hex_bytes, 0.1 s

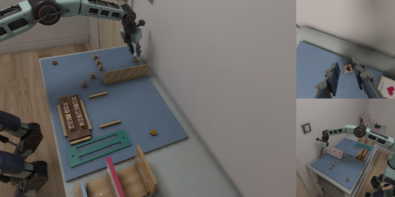R 4 705 1039, 19 93 32, 87 -1 -49, 31. Base. Camera 781, 8 72 69, 99 -11 0

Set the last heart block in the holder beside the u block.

7D8807852800800800C68800800800
